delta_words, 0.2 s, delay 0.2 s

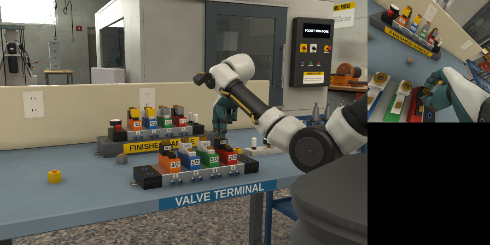R 114 209 1001, 0 100 0, -14 0 99, 21, tips 15 29 124, 23 65 126, 7 65 125, -10 40 66, -21 40 59. Base. Camera 323, 0 17 99, 100 0 0

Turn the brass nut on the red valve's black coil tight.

R right 1 ccw 6 close 18t501512496i499493498m500493497r500500495l501501495
